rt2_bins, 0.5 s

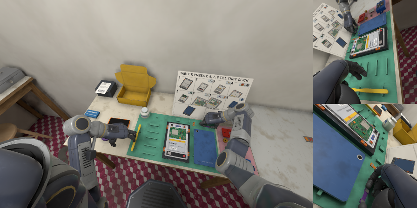R 532 -243 -3, 5 0 -100, 5 100 0, 18, tips 16 23 107, 17 69 108, 7 44 74, -10 40 66, -21 39 59. L 300 210 122, 0 0 -100, -49 87 -1, 78, tips 15 0 124, 24 -93 125, 6 -93 125, -10 -40 66, -21 -39 60. Base. Camera 108 14 696, 62 11 -78, 18 -98 0

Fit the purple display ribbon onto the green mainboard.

0 128 128 128 128 128 128 248 128 130 127 128 127 127 128 128 126 128 128 126 128 128 126 128 128 128 128 128 128 47 128 128 128 128 128 128 128 128 128 128 128 128 128 128 128 128 128 128
